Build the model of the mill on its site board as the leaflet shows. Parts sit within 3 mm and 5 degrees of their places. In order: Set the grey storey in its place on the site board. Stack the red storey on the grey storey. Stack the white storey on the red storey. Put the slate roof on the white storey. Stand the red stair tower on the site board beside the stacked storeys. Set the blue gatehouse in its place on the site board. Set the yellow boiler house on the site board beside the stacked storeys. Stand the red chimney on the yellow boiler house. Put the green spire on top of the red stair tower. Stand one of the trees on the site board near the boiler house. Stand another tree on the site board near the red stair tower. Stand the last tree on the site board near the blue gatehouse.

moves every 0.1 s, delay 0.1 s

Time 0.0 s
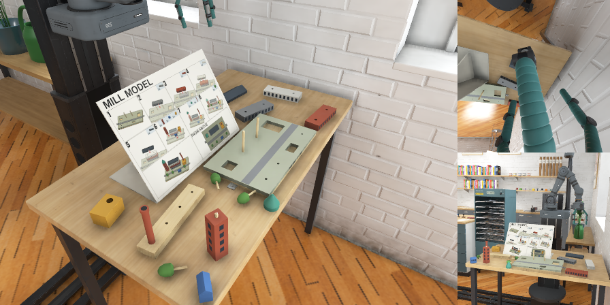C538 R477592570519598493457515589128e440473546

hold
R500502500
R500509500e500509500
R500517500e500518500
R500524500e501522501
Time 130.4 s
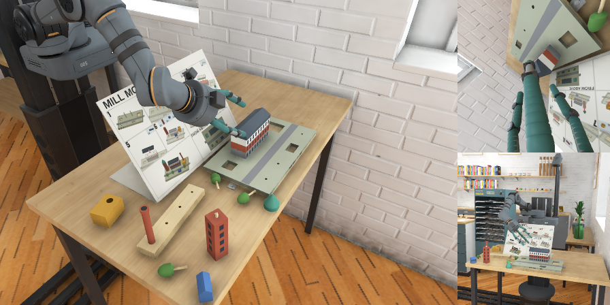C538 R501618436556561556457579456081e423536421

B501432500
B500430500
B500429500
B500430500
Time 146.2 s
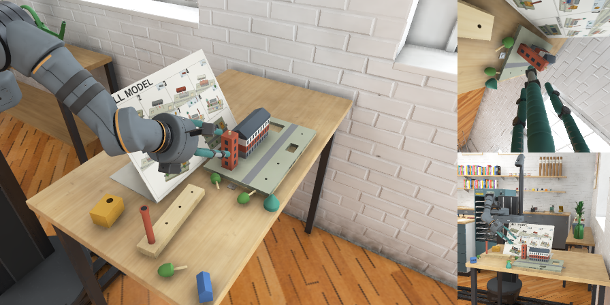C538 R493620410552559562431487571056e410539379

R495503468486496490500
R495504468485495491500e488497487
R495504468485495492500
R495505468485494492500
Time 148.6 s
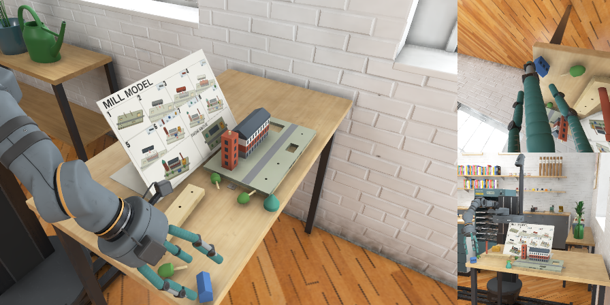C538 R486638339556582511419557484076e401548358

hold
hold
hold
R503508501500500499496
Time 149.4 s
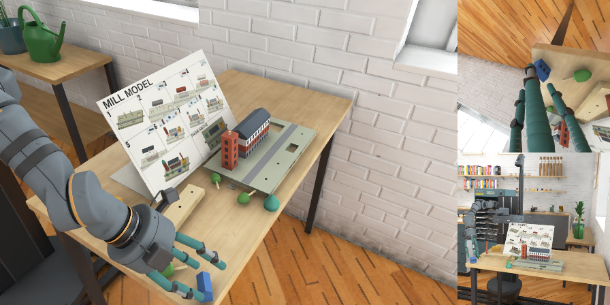C538 R490646341556582511420557484062e404557359

R506510500499500500492
R502505500
R500502500
hold
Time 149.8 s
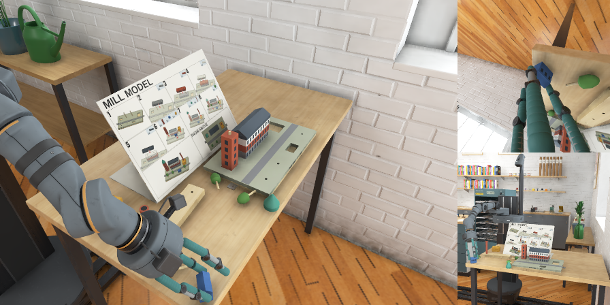C538 R491648341556582511420557484054e405560360

hold
hold
R500500500500500500488
hold
hold
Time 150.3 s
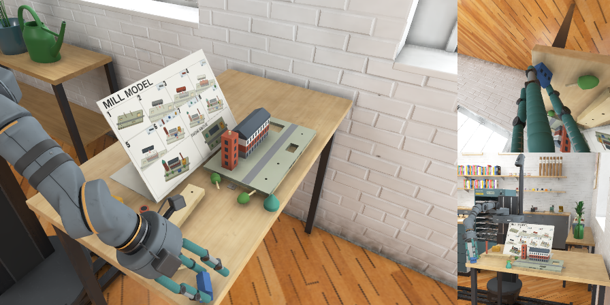C538 R491649340556582511420557484053e405560360

hold
hold
hold
hold
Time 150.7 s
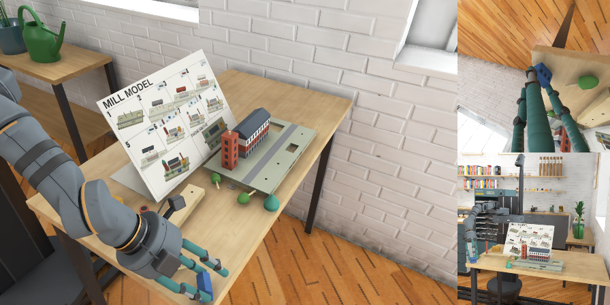C538 R491649340556582511420557484052e405560360

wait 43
R500499500
R500494500
R499488500
R499486501
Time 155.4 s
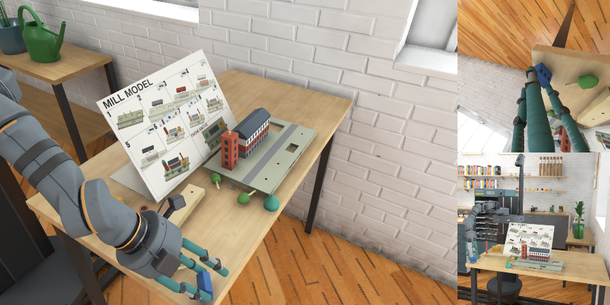C538 R491647340556582511420557484051e405558359

R500489501
R500495500
R500499499
hold
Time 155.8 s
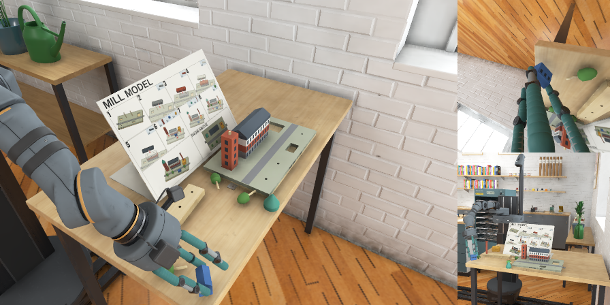C538 R491643341556582511420557484051e404556360

hold
hold
hold
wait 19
R500490500
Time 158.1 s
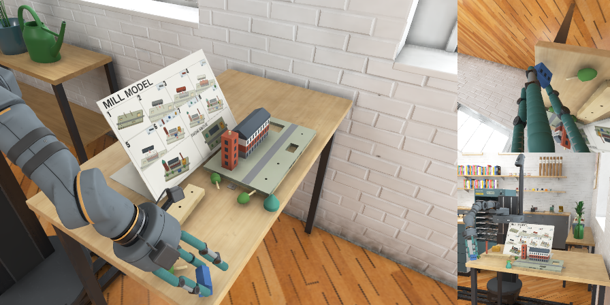C538 R491643340556582511420557484051e404556360

R500479500
R499472500
R499471500
R500476500
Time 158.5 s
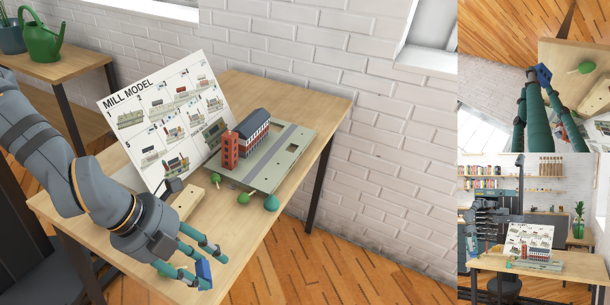C538 R491634340557582510420557484051e403547360

R500484500
R500493501
R500498501
hold
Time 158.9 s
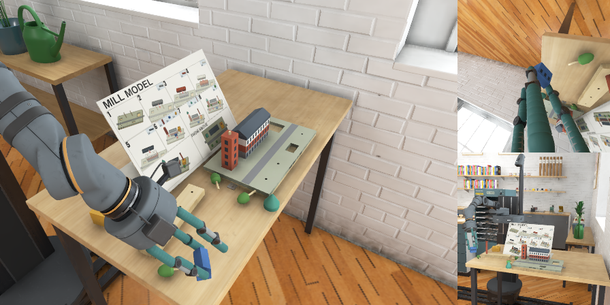C538 R491628340556582511420557484051e403544361

hold
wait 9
B500501500
B500503500
B500505500
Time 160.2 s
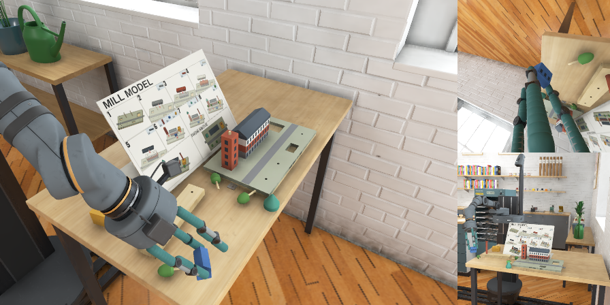C538 R491628341556582511420557484051e403544361

B500506500
B500507500
B500508500
B500509500
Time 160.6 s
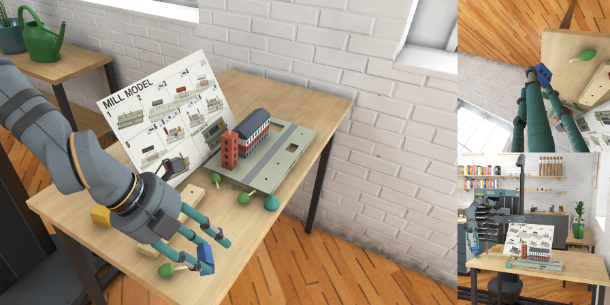C538 R493628343556582511420557484051e405544364

B500509500
B500510500
B500510500
B500510500
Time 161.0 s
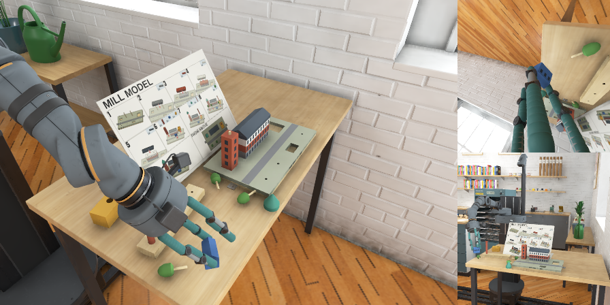C538 R495628347556582511420557484051e407544367

B500510500
B500509500
B500508500
B500507500
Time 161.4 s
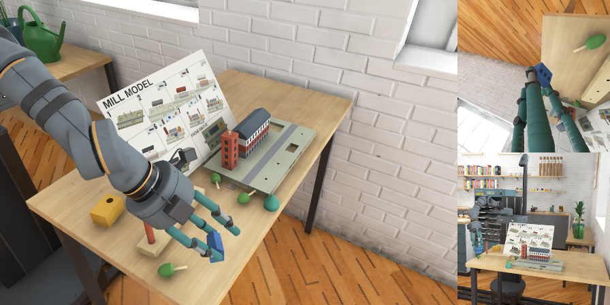C538 R497628351556582511420557484051e409544371

B500506500
B500504500
B500503500
hold
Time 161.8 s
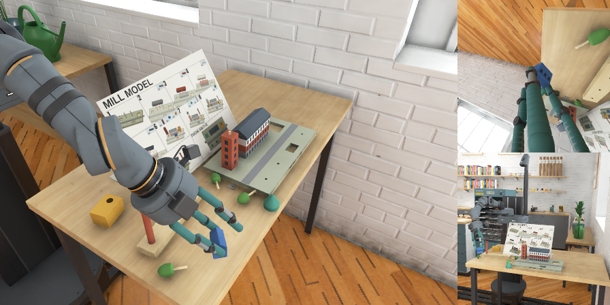C538 R498628352556582511420557484051e410544372

hold
B500502500
B500504500
B500505500
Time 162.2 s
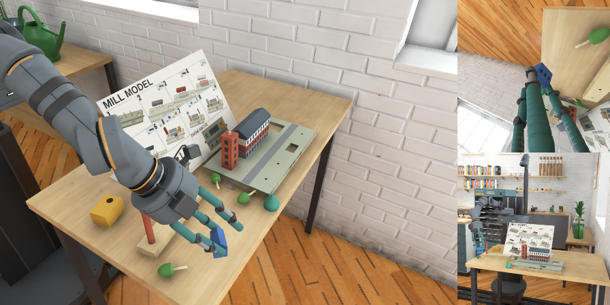C538 R499628353556582511420557484051e411544373

B500506500
B500508500
B500509500
B500509500
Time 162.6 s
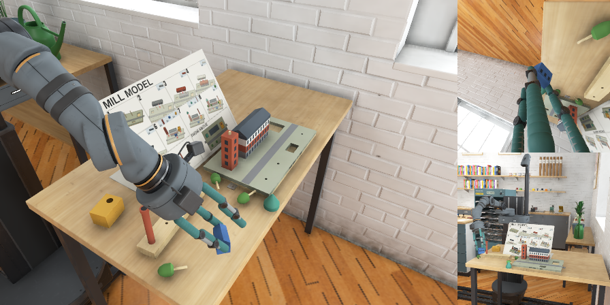C538 R500628356556582511420557484051e412544376

B500510500
B500510500
B500510500
B500510500
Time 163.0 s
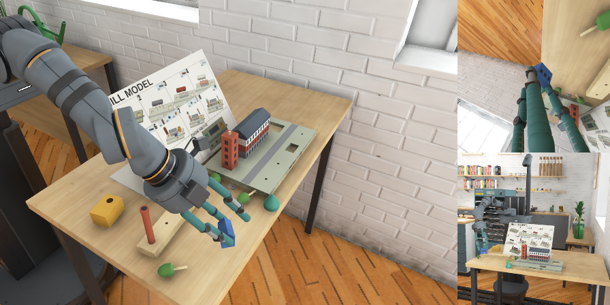C538 R503628359556582511420557484051e415544379

B500510500
B500509500
B500507500
B500506500
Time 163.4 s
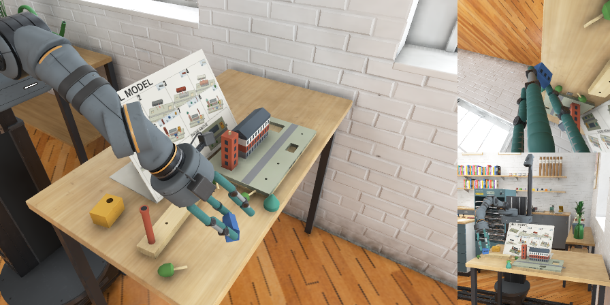C538 R505628363556582511420557484051e417544383

B500505500
B500504500
hold
hold
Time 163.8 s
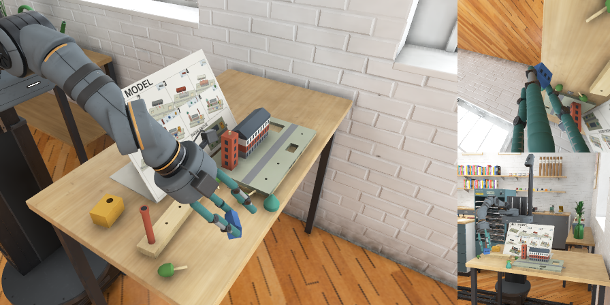C538 R506628364556582511420557484051e418544384

B500501500
B500503500
B500505500
B500506500
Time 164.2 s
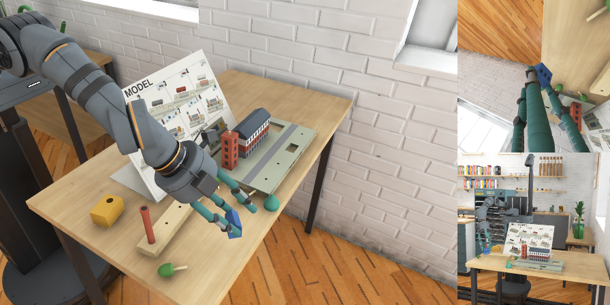C538 R506628365556582511420557484051e418544385

B500507500
B500508500
B500509500
B500510500
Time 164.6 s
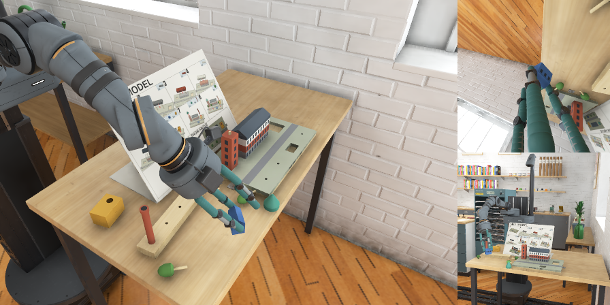C538 R508628368556582511420557484051e420544388

B500510500
B500510500
B500510500
B500510500
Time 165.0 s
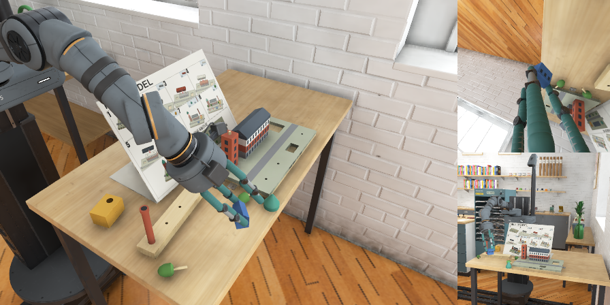C538 R511628372556582511420557484051e423544392

B500509500
B500508500
B500507500
B500506500
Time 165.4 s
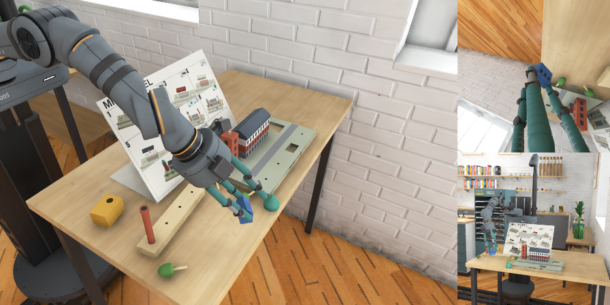C538 R513628375556582511420557484051e424544395

B500504500
B500503500
hold
hold
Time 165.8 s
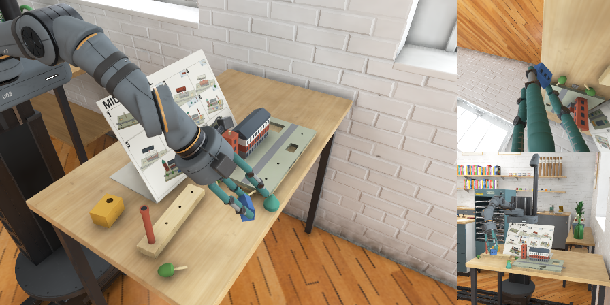C538 R513628376556582511420557484051e425544396

B500501500
B500504500
B500506500
B500507500
B500507500
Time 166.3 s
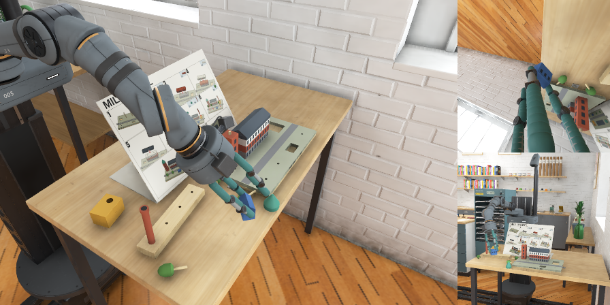C538 R514628377556582511420557484051e426544398

B500508500
B500509500
B500510500
B500510500
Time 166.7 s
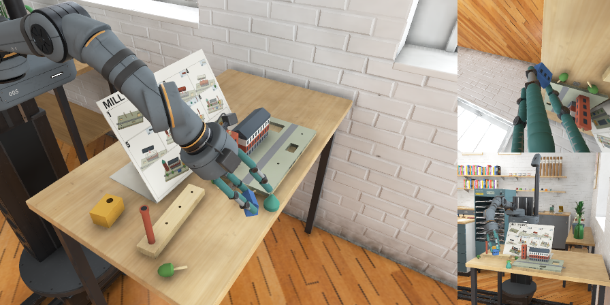C538 R516628380556582511420557484051e428544401

B500510500
B500510500
B500510500
B500509500
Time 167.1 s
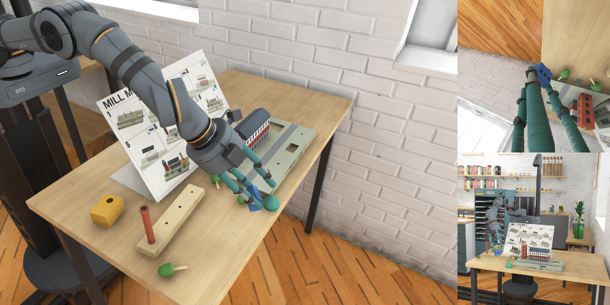C538 R519628384556582511420557484051e431544405

B500507500
B500506500
B500505500
B500504500
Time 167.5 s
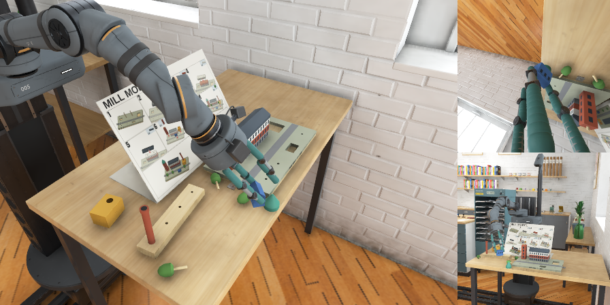C538 R520628387556582511420557484051e432544407

hold
hold
B500501500
B500503500
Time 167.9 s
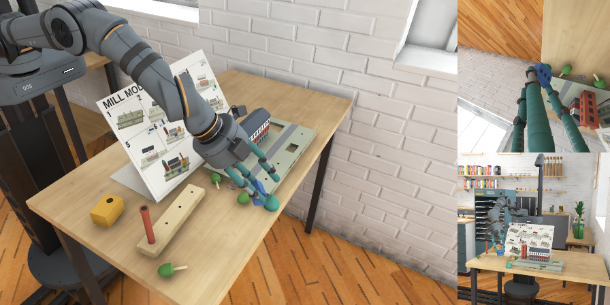C538 R521628387556582511420557484051e433544408

B500505500
B500506500
B500507500
B500508500
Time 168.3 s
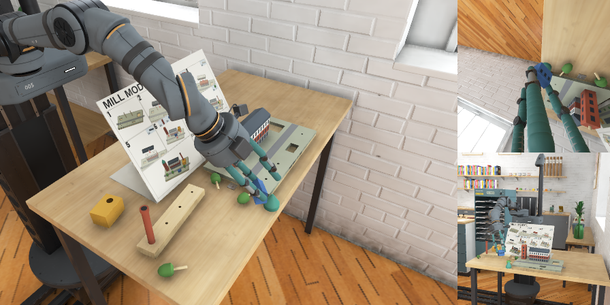C538 R522628389556582511420557484051e434544410

B500509500
B500510500
B500511500
B500510500
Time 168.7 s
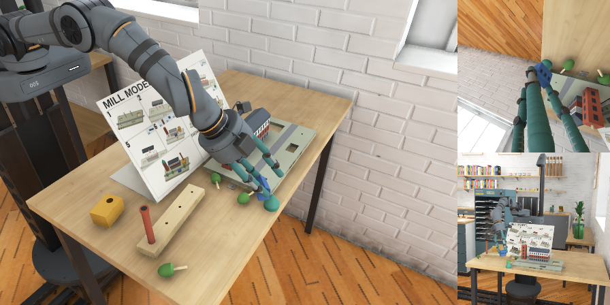C538 R524628393556582511420557484051e436544413

B500510500
B500509500
B500509499
B500508500
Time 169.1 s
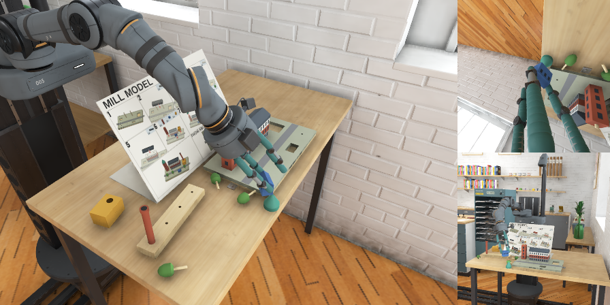C538 R526628396556582511420557484051e438544417

B500507500
B500505500
B500504500
hold
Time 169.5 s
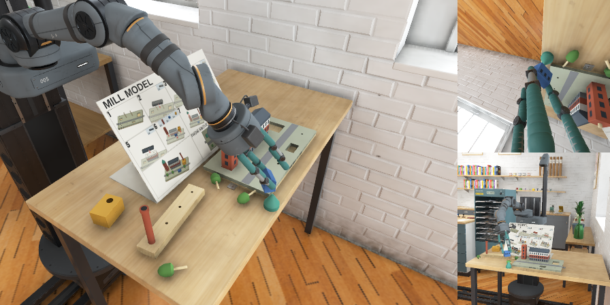C538 R528628399556582511420557484051e440544419

hold
B500501500
B500503500
B500505500
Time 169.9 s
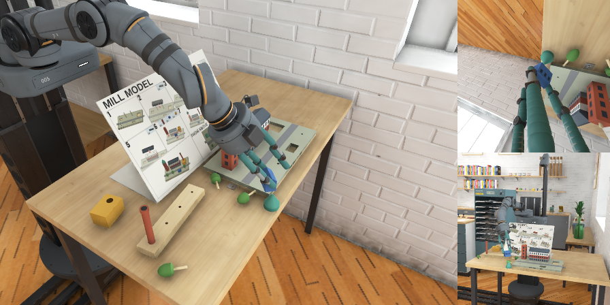C538 R528628399556582511420557484051e440544419

B500506500
B500507500
B500508500
B500509500
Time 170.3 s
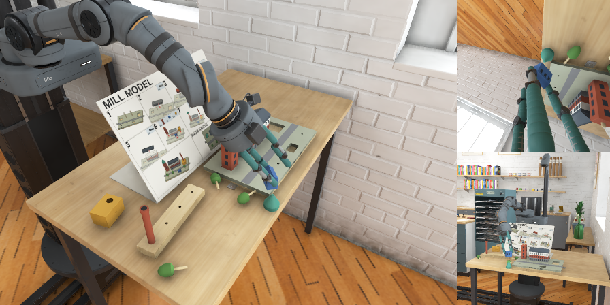C538 R529628401556582511420557484051e442544422

B500509500
B500510500
B500510500
B500510500
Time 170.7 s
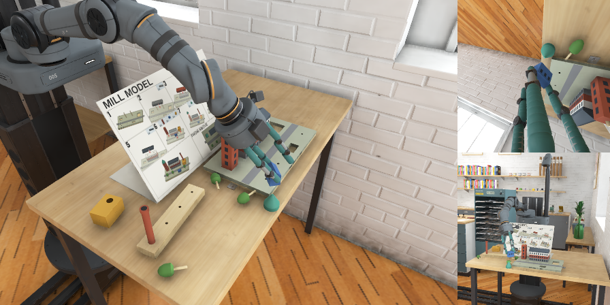C538 R532628405556582511420557484051e444544426

B500510500
B500509500
B500508500
B500507500
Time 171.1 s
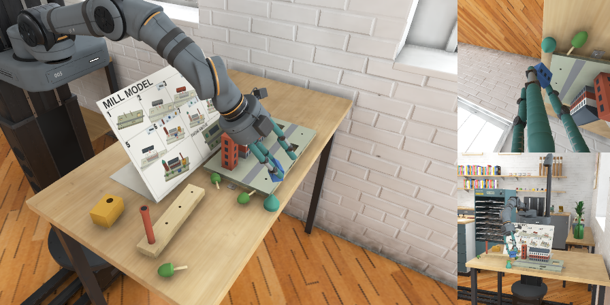C538 R534628409556582511420557484051e446544429

B500506500
B500504500
hold
B500501500
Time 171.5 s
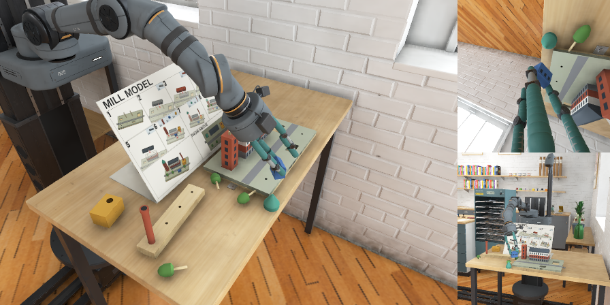C538 R535628411556582511420557484051e447544431

B500502500
B500504500
B499506500
B499508500
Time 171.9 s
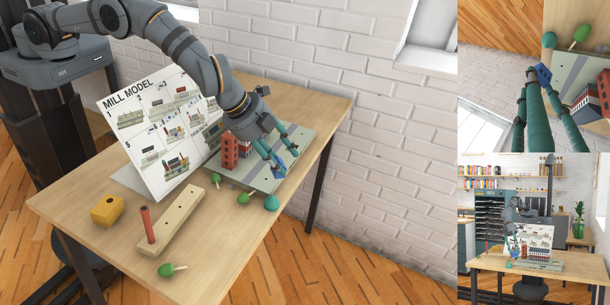C538 R536628411556582511420557484051e448544432

B501509500
B501509500
B499507500
B499504500
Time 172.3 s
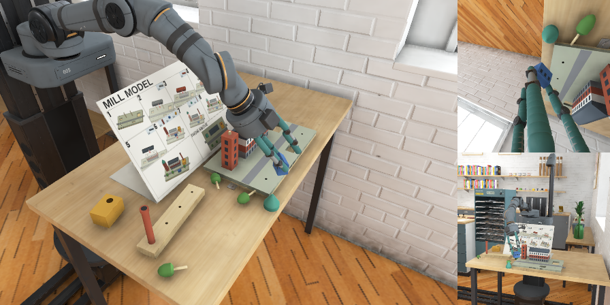C538 R538628415556582511419557484051e450545435

hold
hold
hold
hold
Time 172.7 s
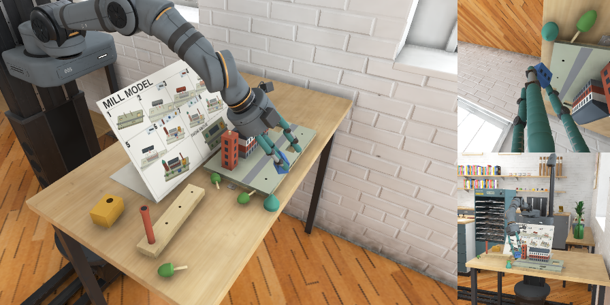C538 R538628415556582511420557484051e450544435

hold
hold
hold
hold
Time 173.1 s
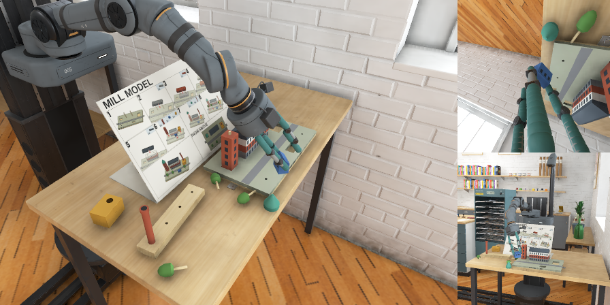C538 R538628415556582511420557484051e450544435

hold
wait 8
R504503510500504500500
R509505521500509500500
R512505530500513500500
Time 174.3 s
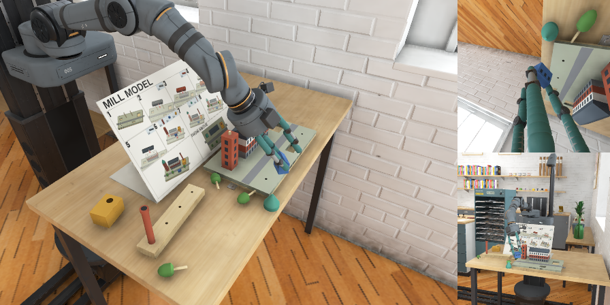C538 R539629418557582509419557488051e451542439

R512504533500517500500
R513503532499519500500
R513501532499519501500
R512501530499517501500
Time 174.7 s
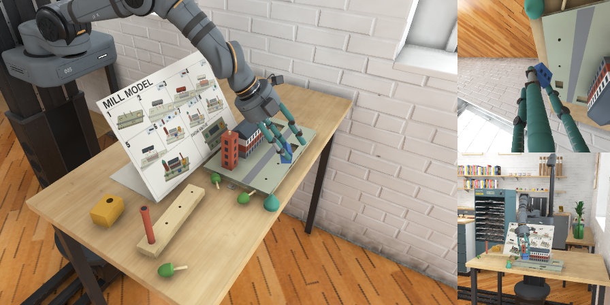C538 R544631431557582494419558508051e459535456

R511501529499515500500
R510502527500515500500e515504551
R509504528500516500500e512513553
R509506528499516501500e508522554
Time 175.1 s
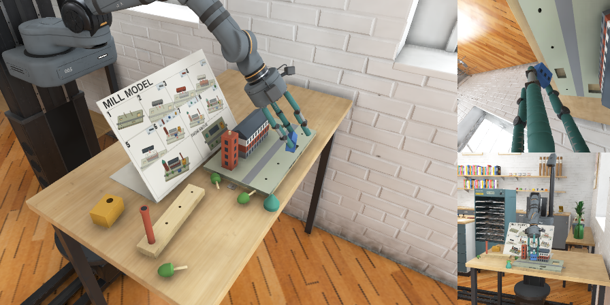C538 R550631444554582482422557527051e466536477

R509512526498516501500
R508519522498516500500
R505521513499511500500
R502519504499506500500
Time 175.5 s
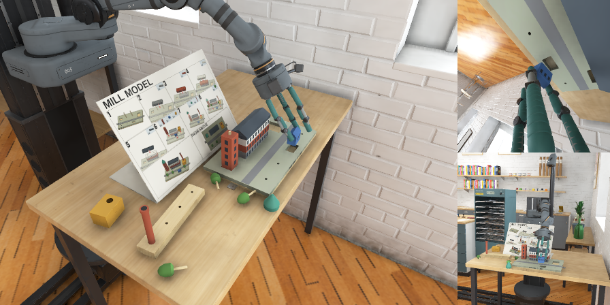C538 R554638456548582470430557542051e469550493

R500512499
hold
hold
hold
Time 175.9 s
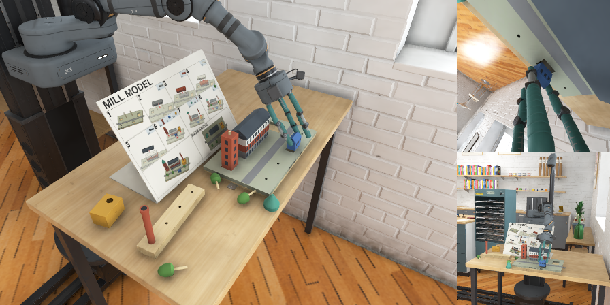C538 R554642456548582468431557544051e469553494

hold
hold
hold
hold
hold
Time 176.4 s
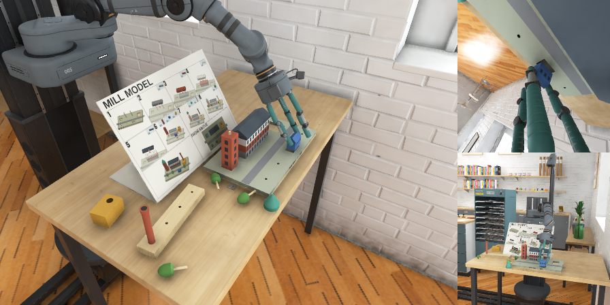C538 R554642456547582468431557544051e469553494

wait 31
R498504501
R497507502
R498508502
R500506501
R501503500
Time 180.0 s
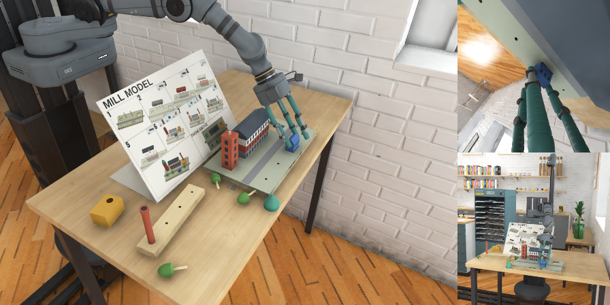C538 R553644457547582468431557544051e469555495

R500501500
hold
hold
hold
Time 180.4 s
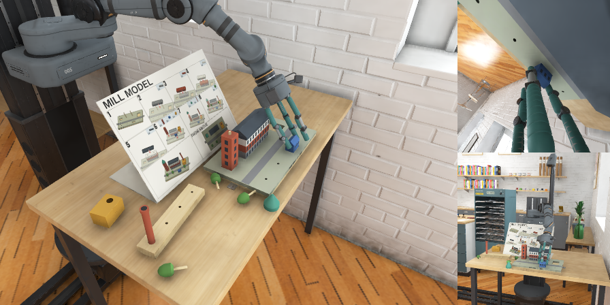C538 R553645457547582468431557544051e469556495

hold
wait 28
R500502500
R500505500
R500506501
